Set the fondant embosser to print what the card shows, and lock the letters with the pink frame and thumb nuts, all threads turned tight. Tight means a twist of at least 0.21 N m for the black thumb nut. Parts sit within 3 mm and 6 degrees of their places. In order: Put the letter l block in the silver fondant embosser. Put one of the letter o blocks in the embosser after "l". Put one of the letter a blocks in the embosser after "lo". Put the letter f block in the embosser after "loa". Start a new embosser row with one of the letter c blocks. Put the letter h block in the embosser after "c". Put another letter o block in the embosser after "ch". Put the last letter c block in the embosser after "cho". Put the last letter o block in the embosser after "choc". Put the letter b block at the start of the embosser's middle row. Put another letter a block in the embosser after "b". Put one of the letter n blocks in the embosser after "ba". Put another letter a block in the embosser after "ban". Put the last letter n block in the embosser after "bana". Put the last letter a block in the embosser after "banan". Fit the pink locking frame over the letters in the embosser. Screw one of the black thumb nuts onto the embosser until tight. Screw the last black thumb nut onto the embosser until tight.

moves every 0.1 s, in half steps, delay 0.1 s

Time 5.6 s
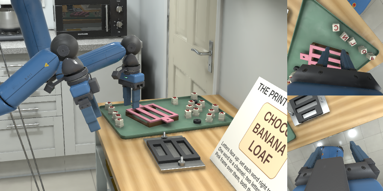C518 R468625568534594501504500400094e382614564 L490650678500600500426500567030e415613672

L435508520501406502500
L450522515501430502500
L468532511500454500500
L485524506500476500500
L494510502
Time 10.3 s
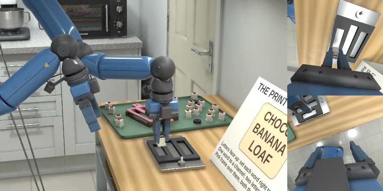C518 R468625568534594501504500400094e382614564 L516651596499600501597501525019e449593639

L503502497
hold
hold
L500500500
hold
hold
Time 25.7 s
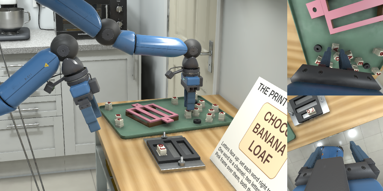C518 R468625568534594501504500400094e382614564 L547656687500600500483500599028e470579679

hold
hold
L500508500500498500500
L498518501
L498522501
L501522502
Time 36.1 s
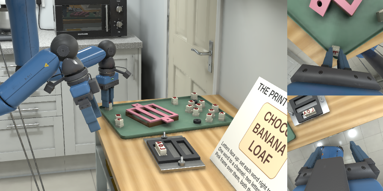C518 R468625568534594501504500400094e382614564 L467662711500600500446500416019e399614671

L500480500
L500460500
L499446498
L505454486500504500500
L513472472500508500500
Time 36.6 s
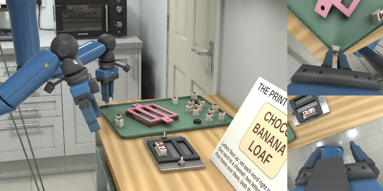C518 R468625568534594501504500400094e382614564 L467654711500600501446500416019e400614671

L528488441500512500500
L542496410500520500500
L551500389498526501500
L557500379498528501500
L559500372498528501500
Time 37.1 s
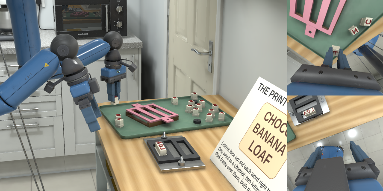C518 R468625568534594501504500400094e382614564 L475650693499600501434501425019e402614672

L560500370498528499500
L561500372498530499500
L561500372498530499500
L560500370498530499500
L558500370498528501500
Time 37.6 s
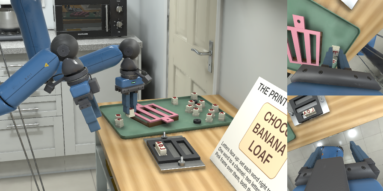C518 R468625568534594501504500400094e382614564 L492650658500600501416501446019e416612668

L561498372498528501500
L560498374498530499500
L555498382498528499500
L549500396498524499500
L536504424498516499500
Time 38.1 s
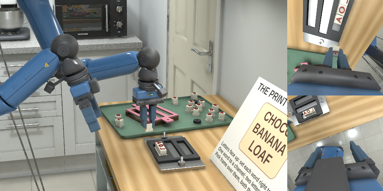C518 R468625568534594501504500400094e382614564 L507650624499600501405500470019e436605655

L521508455498510499500
L511506480
hold
hold
hold
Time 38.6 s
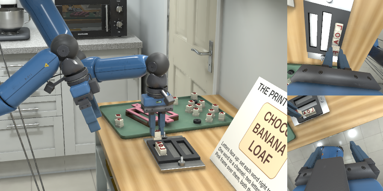C518 R468625568534594501504500400094e382614564 L513651612500600500402500479019e442600648

L500500500
hold
hold
hold
L500502500501502502500
L502506499502502501500
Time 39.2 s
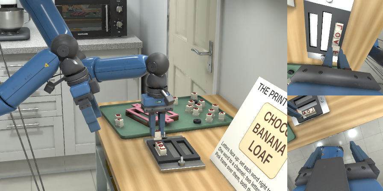C518 R468625568534594501504500400094e382614564 L513651612500600500402500479019e442600649

L502508499502500501500
L502510499
L500512500
L500510500
L500510500
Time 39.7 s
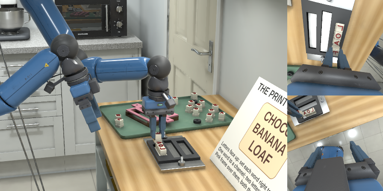C518 R468625568534594501504500400094e382614564 L513654612499600501402499479019e443599648

L500510500
L499510498
L499510498
L500510500
L500512500
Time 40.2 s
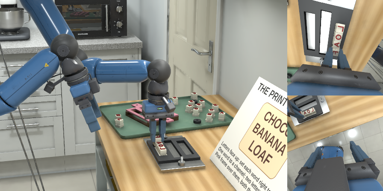C518 R468625568534594501504500400094e382614564 L513657612499600501402499479019e443599648

L500510500
L500506500
L500504500
L500504500500500500510
L500502500500500500509
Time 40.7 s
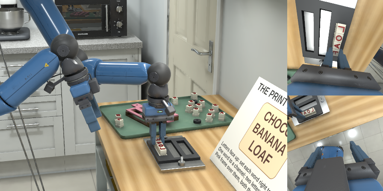C518 R468625568534594501504500400094e382614564 L514659612499600501402499479019e443599648

hold
hold
hold
hold
L498492501
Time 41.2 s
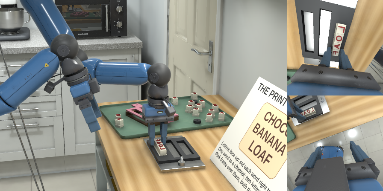C518 R468625568534594501504500400094e382614564 L514660612499600501402499479028e443599648

L498482501
L500462500
L500444500
L500446500
L500462500
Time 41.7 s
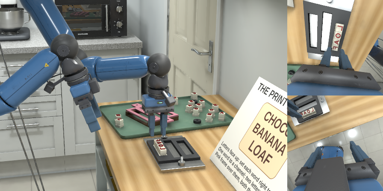C518 R468625568534594501504500400094e382614564 L513650612499600501402500479028e443599648

L500482500
L500494500
hold
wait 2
B502502496
B508509486
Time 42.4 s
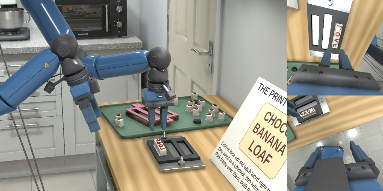C518 R468625568534594501504500400094e382614564 L513647612499600501402499479028e444599648

B517518474
B525525465
B529529460
B528528460
B523523466
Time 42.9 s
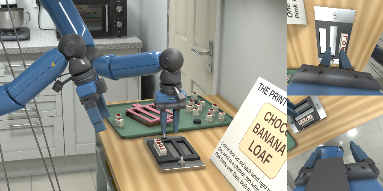C518 R475625567534594497492500400094e387614572 L525647605499600501400499491028e457599649

B515516476
B506507489
hold
hold
hold
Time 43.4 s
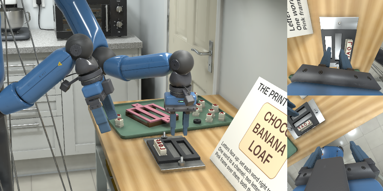C518 R477625565534594495487500401094e392614577 L529647601499600501400499497028e467599648

hold
hold
hold
hold
hold
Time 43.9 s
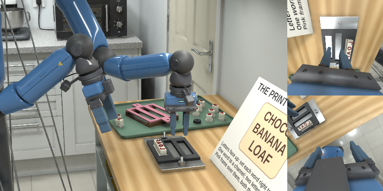C518 R478625566534594495487500401094e392614577 L530647601499600501400499497028e467599649

hold
R500510500e500510500 L500510500e500510500
R502524501e500526500 L502526501e500526500
R502534501e502536499 L502534501e500536500
R500530500e502532499 L500528500e500532500
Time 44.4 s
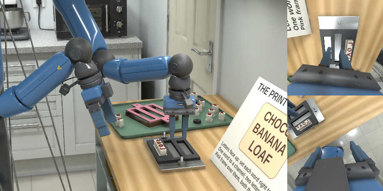C518 R478629566534594495487500401094e391616577 L530651601499600501400499497028e467601648

R498516499e500518500 L499516498e500518500
hold
L498498501
R501500502
hold
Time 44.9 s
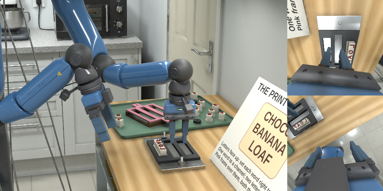C518 R477632565534594495487500401094e392621577 L530653601499600501400499497028e467606648

hold
L497500503500504500500
L492500508500510500500
L480500526500526500500
L463500549500546500500
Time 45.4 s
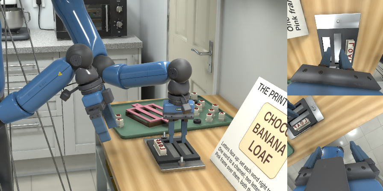C518 R478632565534594495487500401094e392621577 L528654602499600501400499503028e467606649

L448500570498568499500
L435500584498586499500
L429500591499594498500
L426500594499596496500
L428502594501596496500
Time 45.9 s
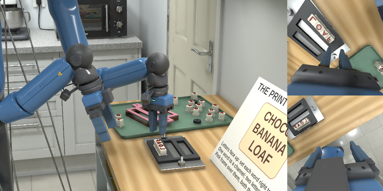C518 R478632566534594495487500401094e392621577 L512653623502600499428502569028e450617664

L428502594503598495500
L428500594503596497500
L426500594506596498500
L429502591506594500500
L432502587507588502500
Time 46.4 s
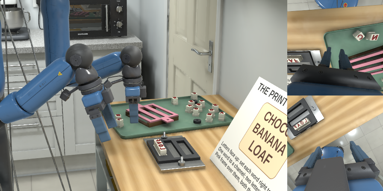C518 R478632566534594495487500401094e392621577 L492653649504600498511501599028e424621681

L446506568505568503500
L462512545503548503500
L482514526503528503500
L494508510503510503500
L499504502
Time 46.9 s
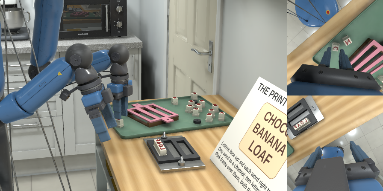C518 R477632566534594495487500401094e392621577 L482656663501600499556500583028e407618685

hold
hold
hold
hold
hold
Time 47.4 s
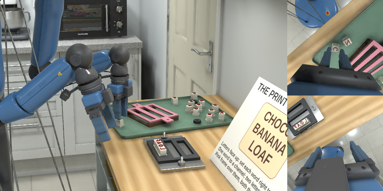C518 R478632566534594495487500401094e392621577 L482656663501600500556500583028e408618685

L502500499
hold
hold
L501508502501502502500
L499518502
L498522501
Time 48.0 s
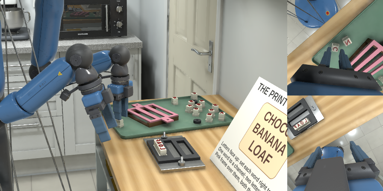C518 R478632566534594495487500401094e392621577 L482657663500600500556500583028e408619685

L498520501
L500514500
L500508500500500500472
hold
hold
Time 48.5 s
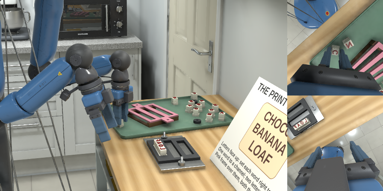C518 R478632566534594495487500401094e392621577 L482661663500600500557500582028e407618685

hold
hold
hold
L500498500
L500490500499500498500
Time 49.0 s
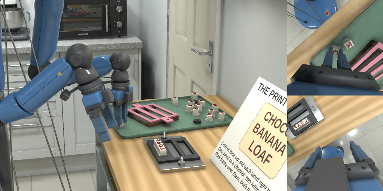C518 R478632566534594495487500401094e392621577 L482661663500600500557500582019e407618685

L500480500499500496500
L500462500499500496500
L503448497498498494500
L511456489498490494500
L522474475497476495500
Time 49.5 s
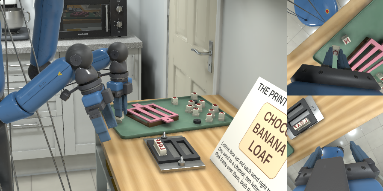C518 R478632566534594495487500401094e392621577 L482652663504600499555499583019e407618685

L543488451495452495500
L562498430491428498500
L573500416490414501500
L579500408490406501500
L580500404491402505500
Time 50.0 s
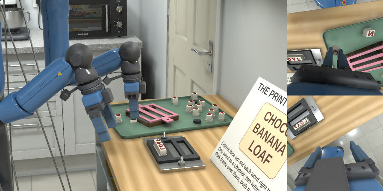C518 R478632566534594495487500401094e392621577 L497650646507600497498503600019e423621681

L582498404493400506500
L582498404496398507500
L582498404496398507500
L584498403498398507500
L582498405500398506500
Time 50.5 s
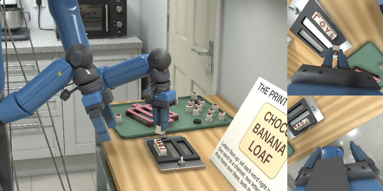C518 R478632566534594495487500401094e392621577 L519650619503600499417503556019e451616664

L578498411499404502500
L569500419498414501500
L549504441500438500500
L530508465500462500500
L515508486498480501500
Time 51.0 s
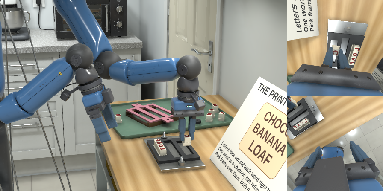C518 R478632565534594495487500401094e392621577 L537651599500600501401500484019e472602646

L505502497
L502500499499500498500
L500500500
hold
hold
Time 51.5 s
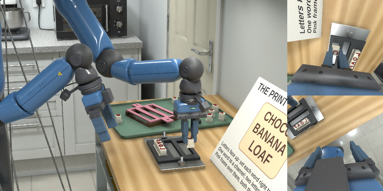C518 R478632566534594495487500401094e392621577 L538652597500600500402500479019e474600645

hold
hold
L499502502
L497506503
L499508502
L501510502
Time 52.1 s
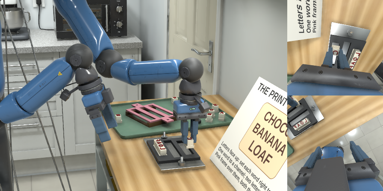C518 R478632566534594495487500401094e392621577 L538652598500600500402500479019e474601645

L500510500
L498510501
L498510501
L500512500
L500512500
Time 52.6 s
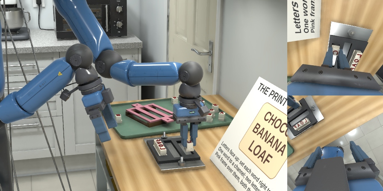C518 R478632566534594495487500401094e392621577 L538655598500600500402500479019e473601645

L500510500
L500510500
L500508500
L499506498
L499506498
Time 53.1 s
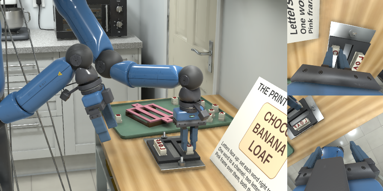C518 R478632566534594495487500401094e392621577 L538658598500600500402500479019e473601645

L499504498500500500510
L500502500500500500509
hold
L500500500
hold
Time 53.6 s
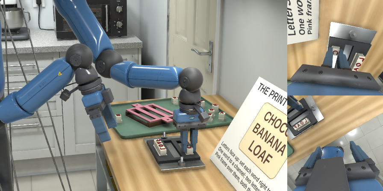C518 R478632566534594495487500401094e392621577 L538660597500600500402500479024e473601645

hold
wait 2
L500490500
L500480500
L501474504
L503476510
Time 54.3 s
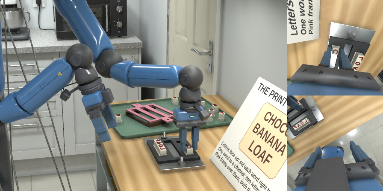C518 R478632566534594495487500401094e392621577 L538657597500600500402500479028e473601645

L510486530
L519496557500498500500
L530500587
L538498610500498500500
L543500621
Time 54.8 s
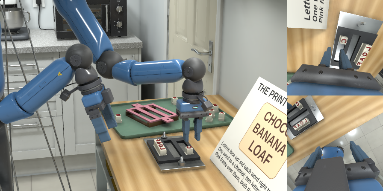C518 R478632565534594495487500401094e392621577 L542654609501600500402501478028e474603651

L543500623500498500500
L541500624
L542500625502498499500
L544498625502498501500
L544498625500498500500
